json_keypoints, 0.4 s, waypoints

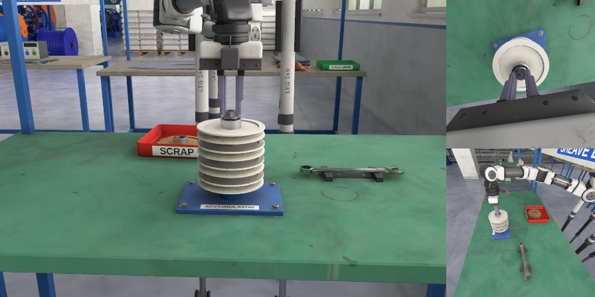R 872 44 189, 0 0 -100, -8 100 0, 18. Base. Camera 1656 139 358, -94 -13 -30, -14 99 -1
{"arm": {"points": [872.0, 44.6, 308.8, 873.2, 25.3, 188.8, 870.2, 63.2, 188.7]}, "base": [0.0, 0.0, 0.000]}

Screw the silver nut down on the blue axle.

{"arm": {"points": [872.6, 44.9, 309.6, 864.5, 38.6, 189.7, 880.3, 50.9, 189.6]}, "base": [-0.3, 0.3, 0.000]}
